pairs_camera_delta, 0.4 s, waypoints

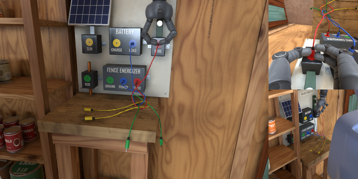R 105 -200 815, 3 87 49, -99 -4 14, 7, tips 0 -17 158, 15 12 158, -15 14 159. Camera 1093, 2 -96 -29

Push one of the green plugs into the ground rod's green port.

position x=+0 y=-2 z=-2 rotation rx=+0.0 ry=-0.1 rz=+0.0 grip=+20 thumb thumb_x=+0 thumb_y=-9 thumb_z=+1 index index_x=+0 index_y=+12 index_z=+1 middle middle_x=+0 middle_y=+10 middle_z=+1
